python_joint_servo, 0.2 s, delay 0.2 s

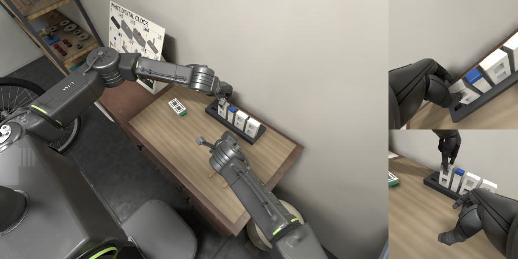R joints 91 49 -107 120 49 -44 93, 489 -66 85, -8 43 -90, 99 11 -4, 39, tips 13 4 105, 13 75 106, 6 37 62, -9 34 55, -18 33 49. L joints 90 19 -96 80 58 -68 70, 627 22 113, -2 -2 -100, -100 0 2, 6, tips 12 -26 104, 14 -52 105, 5 -38 53, -9 -36 47, -18 -35 43. Torso joints 660. Base. Camera 243 -268 696, 32 42 -85, 70 -71 -9
right.servo_j([1.596, 0.847, -1.868, 2.094, 0.863, -0.772, 1.622])
right.gripper.move(0.039)
right.move_thumb(0.013, 0.004, 0.105)
right.move_index(0.013, 0.075, 0.106)
right.move_middle(0.006, 0.037, 0.062)
right.move_ring(-0.009, 0.034, 0.055)
right.move_little(-0.018, 0.033, 0.049)
left.servo_j([1.572, 0.327, -1.668, 1.405, 1.011, -1.189, 1.223])
left.gripper.move(0.006)
left.move_thumb(0.012, -0.026, 0.104)
left.move_index(0.014, -0.052, 0.105)
left.move_middle(0.005, -0.038, 0.053)
left.move_ring(-0.009, -0.036, 0.047)
left.move_little(-0.018, -0.035, 0.043)
torso.move(0.660)
base.move(0.000, 0.000, 0.000)

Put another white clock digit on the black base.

right.servo_j([1.569, 0.743, -1.843, 2.057, 0.808, -0.836, 1.719])
right.move_middle(0.006, 0.037, 0.063)
left.servo_j([1.562, 0.324, -1.673, 1.394, 1.011, -1.182, 1.218])
left.gripper.move(0.000)
left.move_thumb(0.012, -0.027, 0.104)
left.move_index(0.014, -0.052, 0.106)
left.move_ring(-0.009, -0.036, 0.046)
left.move_little(-0.019, -0.035, 0.043)
